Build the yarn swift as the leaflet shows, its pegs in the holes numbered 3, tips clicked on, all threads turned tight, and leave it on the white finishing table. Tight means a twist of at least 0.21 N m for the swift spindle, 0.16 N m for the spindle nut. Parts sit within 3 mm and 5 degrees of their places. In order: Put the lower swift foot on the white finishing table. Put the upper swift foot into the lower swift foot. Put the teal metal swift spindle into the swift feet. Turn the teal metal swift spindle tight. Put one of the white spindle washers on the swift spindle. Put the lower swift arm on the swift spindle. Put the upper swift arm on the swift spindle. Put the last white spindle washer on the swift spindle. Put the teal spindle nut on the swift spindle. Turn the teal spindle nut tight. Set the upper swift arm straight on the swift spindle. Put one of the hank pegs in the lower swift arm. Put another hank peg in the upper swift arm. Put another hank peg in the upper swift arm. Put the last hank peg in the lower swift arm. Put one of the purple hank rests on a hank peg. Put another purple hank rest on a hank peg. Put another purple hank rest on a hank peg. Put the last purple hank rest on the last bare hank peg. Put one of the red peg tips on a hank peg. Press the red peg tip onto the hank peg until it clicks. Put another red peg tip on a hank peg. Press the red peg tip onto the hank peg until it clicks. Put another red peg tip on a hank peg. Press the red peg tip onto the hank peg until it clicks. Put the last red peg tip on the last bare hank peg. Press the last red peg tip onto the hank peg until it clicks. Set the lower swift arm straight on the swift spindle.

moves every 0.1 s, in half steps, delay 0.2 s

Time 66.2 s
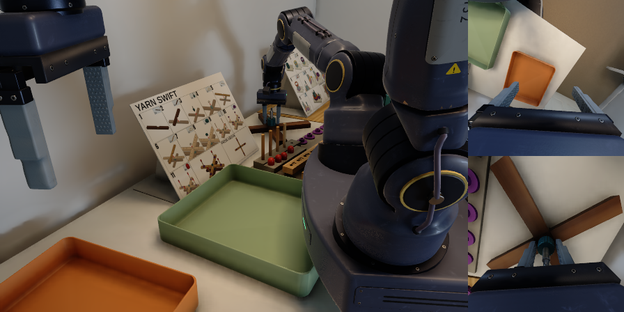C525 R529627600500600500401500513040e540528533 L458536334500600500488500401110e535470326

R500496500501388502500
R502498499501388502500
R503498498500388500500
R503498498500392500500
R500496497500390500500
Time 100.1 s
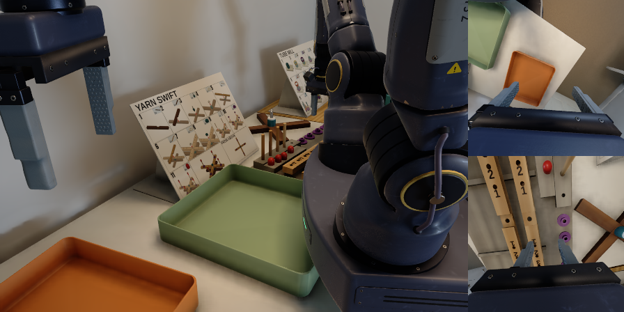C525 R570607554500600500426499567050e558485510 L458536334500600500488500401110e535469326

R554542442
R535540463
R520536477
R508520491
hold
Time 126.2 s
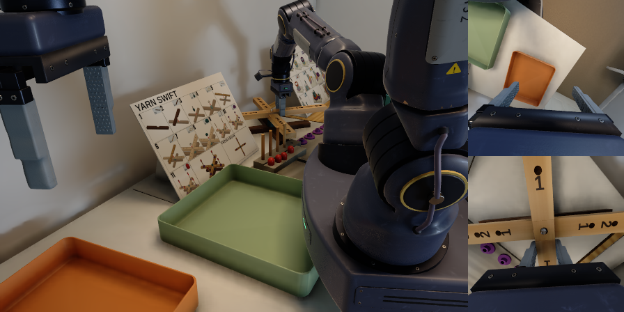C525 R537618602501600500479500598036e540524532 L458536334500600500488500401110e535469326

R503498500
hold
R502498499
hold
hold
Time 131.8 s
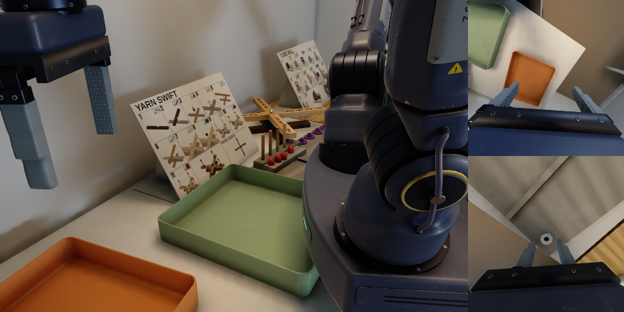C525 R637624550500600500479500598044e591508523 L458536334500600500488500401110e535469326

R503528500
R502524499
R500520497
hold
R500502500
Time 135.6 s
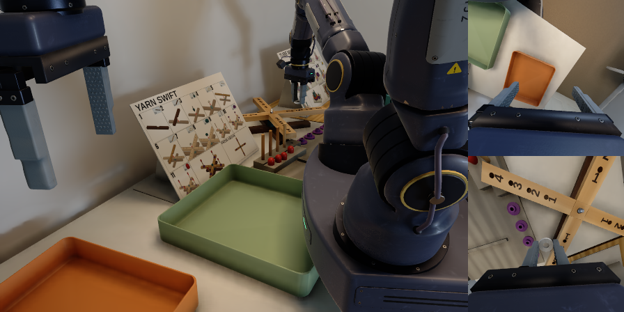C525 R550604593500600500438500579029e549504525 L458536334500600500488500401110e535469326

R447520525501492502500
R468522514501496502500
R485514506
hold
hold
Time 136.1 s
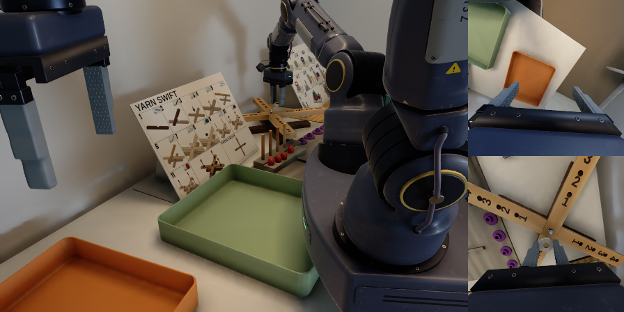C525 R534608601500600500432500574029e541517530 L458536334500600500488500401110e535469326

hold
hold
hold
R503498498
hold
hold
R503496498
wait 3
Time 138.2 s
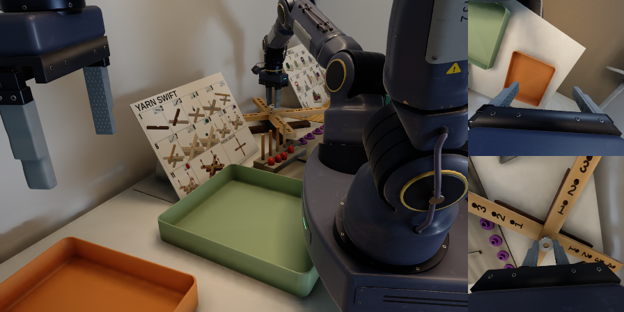C525 R529610600500600500432500573029e539518530 L458536334500600500488500401110e535469326

R503518498
R502516499
hold
hold
hold
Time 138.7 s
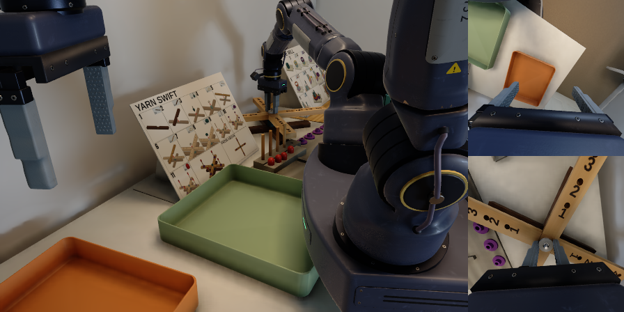C525 R529616600500600500431500573029e538521531 L458536334500600500488500401110e535469326

R502498499500500500512
hold
hold
hold
R502498496
hold
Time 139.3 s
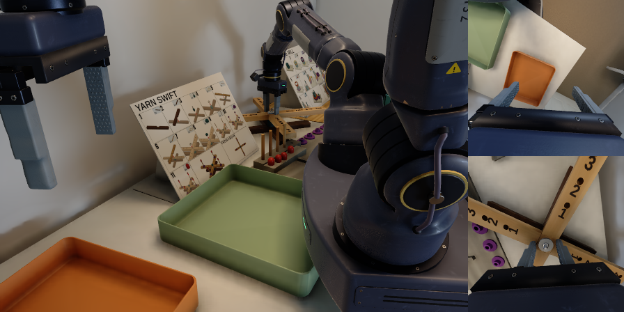C525 R529616600500600500431500573041e538522531 L458536334500600500488500401110e535469326

hold
hold
R499478496500498500500
R498458487500496500500
R491436464500488500500
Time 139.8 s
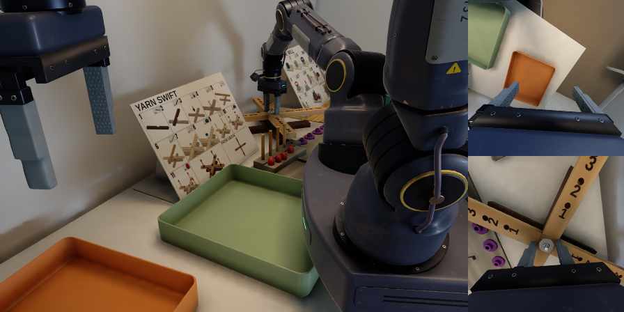C525 R529616600500600500431500573041e538521531 L458536334500600500488500401110e535469326

R483428438500482500500
R474434409500474500500
R469450393500468500507e507402437
R469466386500466500500e513416438
R467472380498464501500
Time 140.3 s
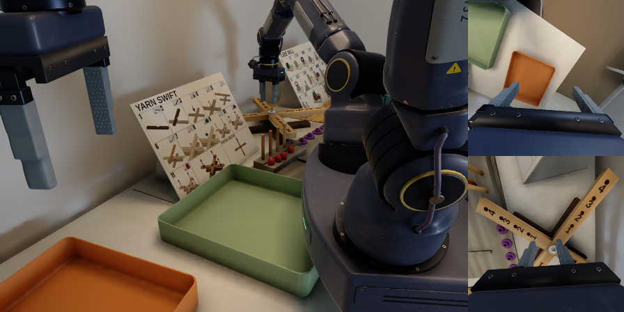C525 R524600585500600500421500561041e538503521 L458536334500600500488500401110e535469326

R468480379497464500500
R469484376499462498500
R471490376499462498500
R473492378500464500500
R473494378500464500500
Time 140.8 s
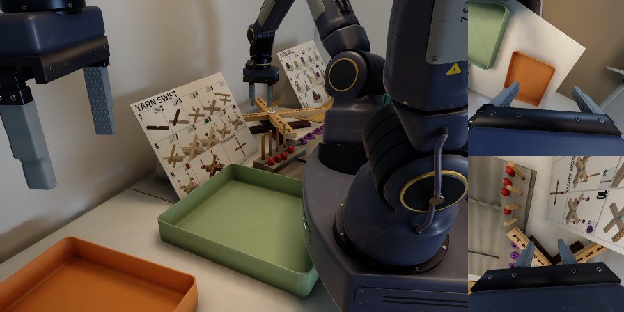C525 R515595554500600500405500531048e541484505 L458536334500600500488500401110e535469326

R473496378498464501500
R473500375497462500500
R477502377499464498500
R477504377500464500500
R478504378498464501500
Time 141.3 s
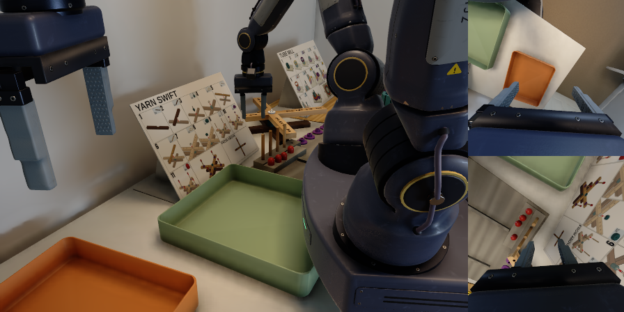C525 R507594521500600500400500498048e546475493 L458536334500600500488500401110e535469326

R479506376498462501500
R481508379500464500500
R483510375500464500500
R483512375498464501500
R485514378498464501500e452506479
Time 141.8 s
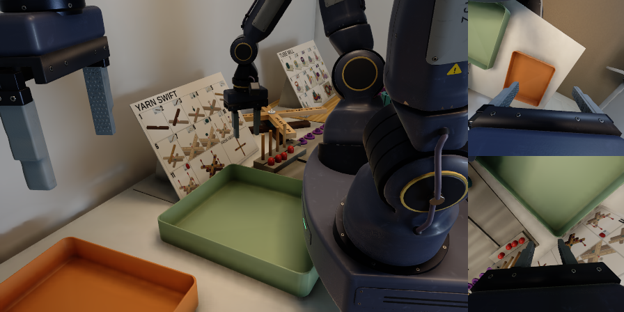C525 R501596489500600501406500465048e545472487 L458536334500600500488500401110e535469326

R485514378499464498500
R487516380499464498500
R486518375498462501500
R488520378498464501500
R491522379498464501500
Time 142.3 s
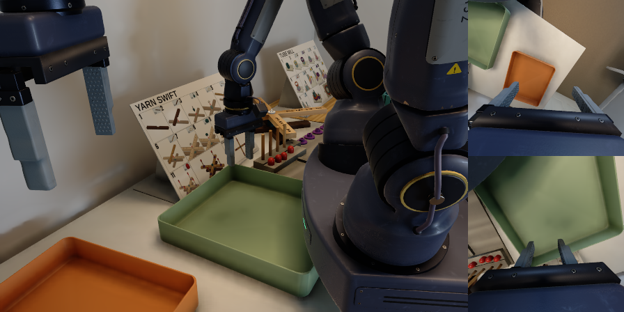C525 R496601453500600501426501433048e527474475 L458536334500600500488500401110e535469326

R491526382498466501500
R493528388500466500500
R494530402500470500500
R496532422498476501500
R498530444497484500500
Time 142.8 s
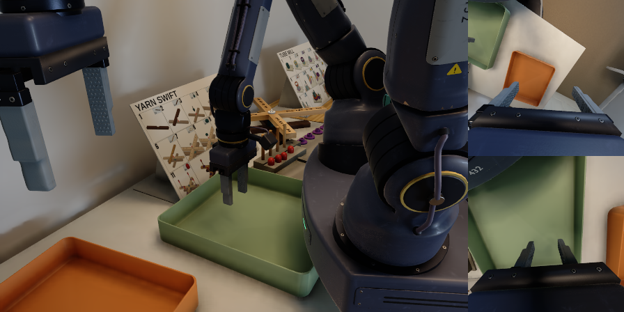C525 R493608423500600501450501414048e512480454 L458536334500600500488500401110e535469326

R499526466497490500500
R501516484
hold
hold
hold
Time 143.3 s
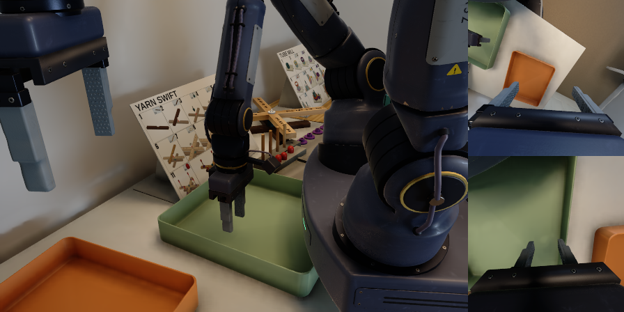C525 R492614414500600500457500410048e507485446 L458536334500600500488500401110e536469326

hold
hold
R501500504
hold
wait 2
B499499501
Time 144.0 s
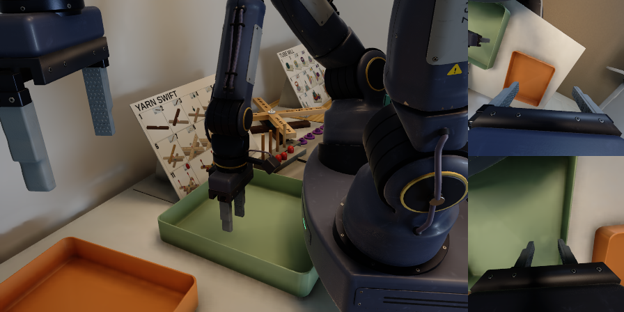C525 R492614415500600500457500410048e507485446 L458536334500600500488500401110e535469326

B494494503
B487488506
B481481510
B475474513
B469469515
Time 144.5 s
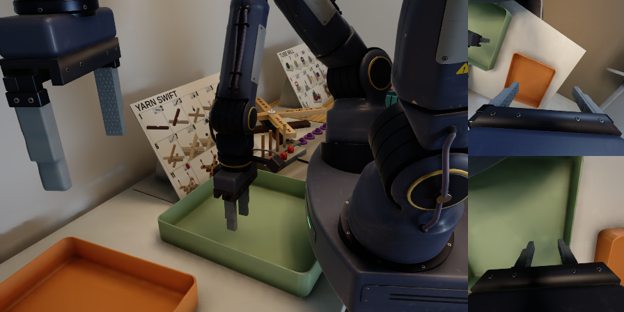C525 R496614417500600500458500409048e509484448 L462536335500600500490500401110e539469328

B463464518
B459459521
B456455523
B453451525
B452451525
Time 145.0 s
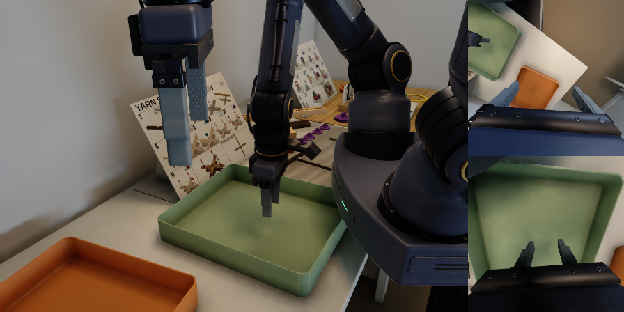C525 R515614428500600500464500407048e525484459 L487536345500600500496500400110e562469341

B449448526
B449449525
B450449526
B452451525
B455454523
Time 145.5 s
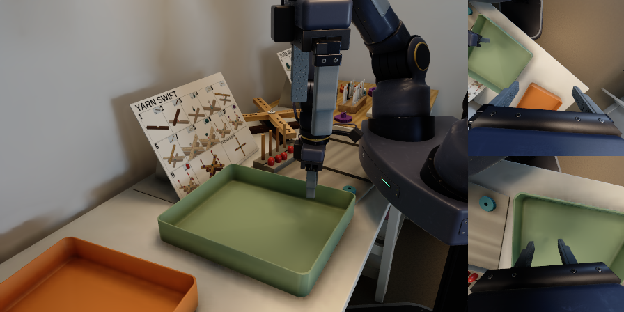C525 R541614447500600500473500404048e548485478 L521536361500600500505500400110e596469365

R500500500 B459458521
B463462519
B467467517
B472472514
B479478511
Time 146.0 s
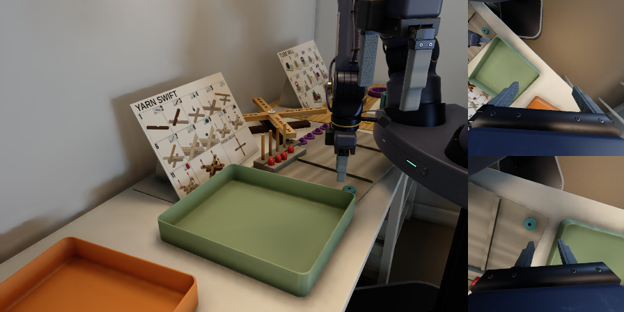C525 R564614466500600500481500402048e570485500 L551536379500600500514500401110e628469391

B485485507
B492493504
hold
hold
hold
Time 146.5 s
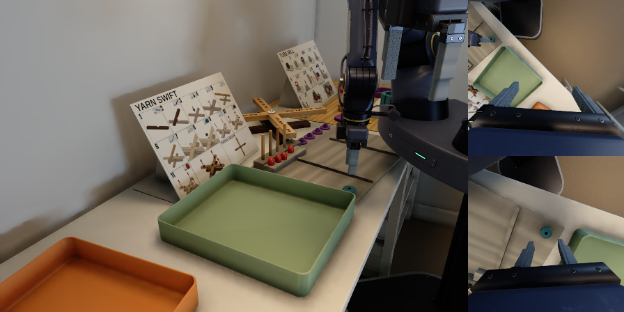C525 R570614472500600500484500401048e575485506 L559536385500600500516500401110e635469399

hold
hold
R501486502500490500500
R501474502500478500500
R502474503500464500500
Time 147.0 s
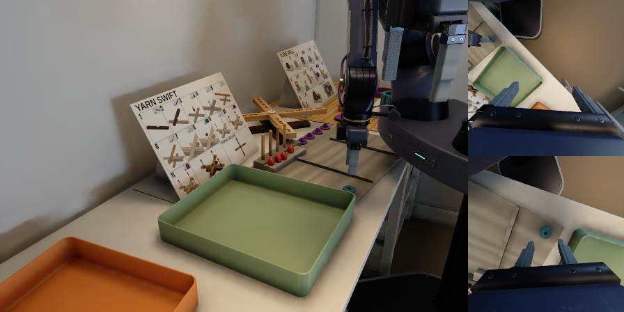C525 R570613472500600500484500401048e575485506 L559536384500600500516500401110e636469399

R504484502500450500500
R504494502500438500500
R504500502500434500500
R504508502500434500500
R504512502500434500500
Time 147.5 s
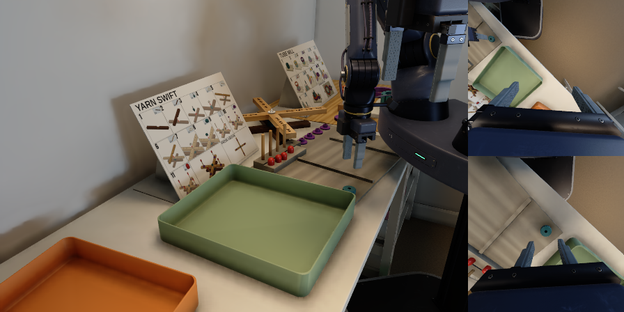C525 R570609472500600500527500404048e574483512 L559536384500600500516500401110e636469399

R504518502498434501500
R504522502498434501500
R504530502500438500500e469532499
R503534500500444500500e468534494
R501536502500458500500
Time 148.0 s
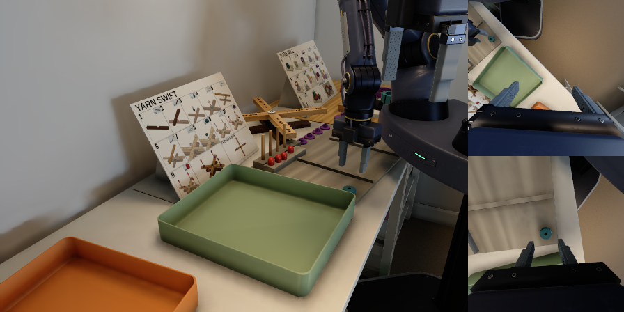C525 R571614472500600500577500436048e569488513 L559536384500600500516500401110e636469399

R502534503500476500500
R504522502500488500500
R503506500
hold
hold
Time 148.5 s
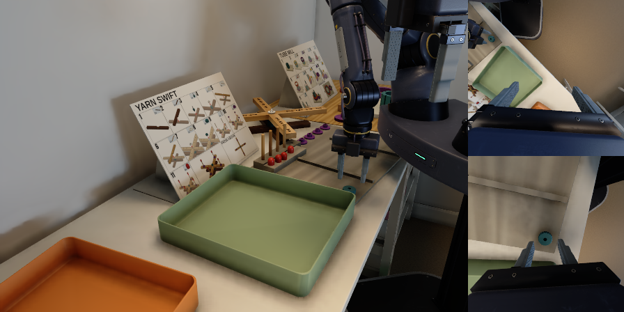C525 R571622472500600500591500459048e563495510 L559536384500600500516500401110e636469399

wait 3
R500512503
R498526504498500501500
R498536501
R500536500
R501530502
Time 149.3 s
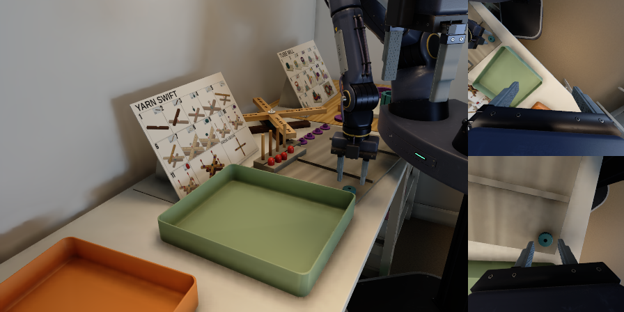C525 R570625472500600500591500459048e562498506 L559536384500600500516500401110e636469399

R501524502
hold
R502504503
hold
R501498502500500500460
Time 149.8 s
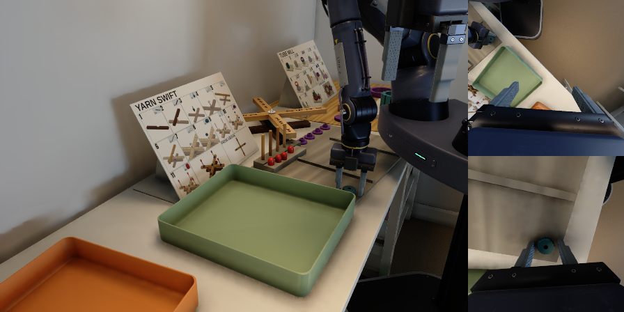C525 R570632472500600500591500459048e561501502 L559536384500600500516500401110e636469399

R501498502500500500460
R501500502500500500460
hold
R501498502500500500466
hold
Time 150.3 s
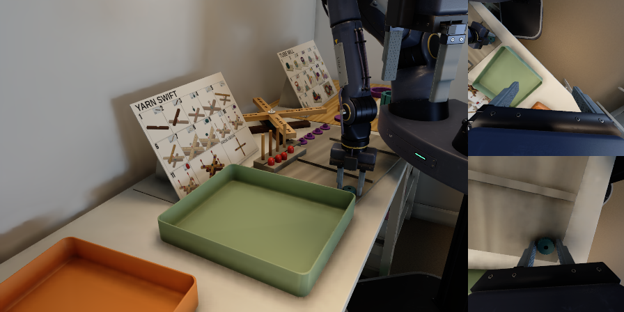C525 R570632472500600500591500459034e561501502 L559536384500600500516500401110e636469399

hold
hold
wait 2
R499480506
R496460515
R488444544500494500500
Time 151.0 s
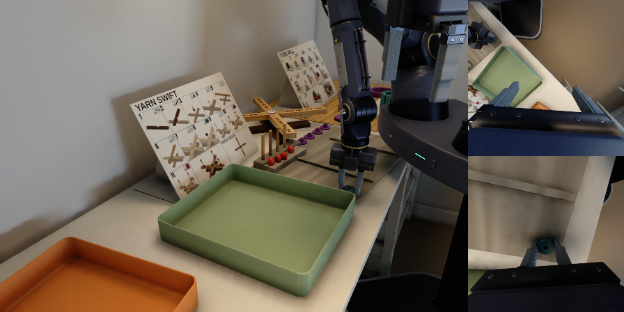C525 R570631472500600500591500459033e561501502 L559536384500600500516500401110e636469399

R477438575500488500500
R470442600500484500500
R466452611500482500500
R464462615500482500500
R462466619500482500500
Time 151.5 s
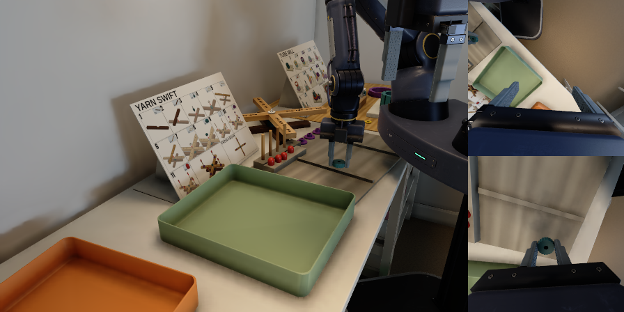C525 R565617489500600499594500467033e564491524 L559536384500600500516500401110e636469399

R463470621500482500500
R462472619501482502500
R463476616501482502500
R461478620500480500500
R462482622500480500500
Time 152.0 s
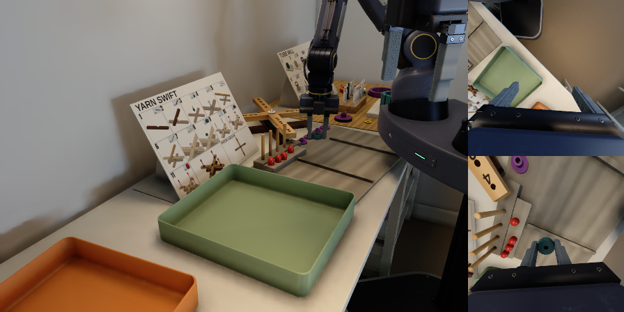C525 R554608523500600499599500484033e579484559 L559536385500600500516500401110e636469399

R463484621503480500500
R462484622503480500500
R461486620500480500500e531514547
R462490619500480500500e522520546
R462494622501480502500e514526545
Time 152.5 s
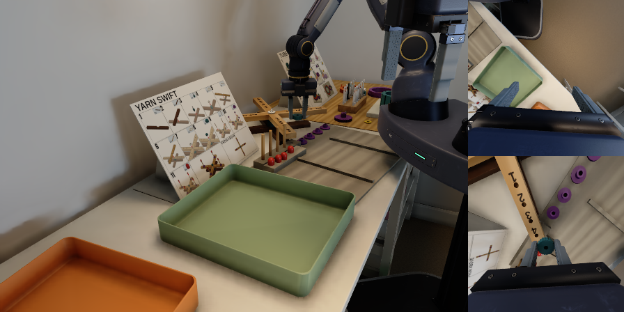C525 R545604552500600500600500500033e589484571 L559536385500600500516500401110e636469399

R461498620501482502500e506530541
R464504615501482502500
R469510601501484502500
R474516588501486502500
R481522562500490500500
